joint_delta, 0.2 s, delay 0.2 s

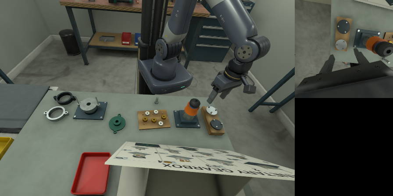R joints -11 17 103 0 61 8, 408 67 119, 0 0 -100, 5 -100 0, 64. Torso joints 482. Base. Camera 639 -370 522, -60 29 -75, 36 93 7

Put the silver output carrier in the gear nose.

R490551504502442509500 B500500500
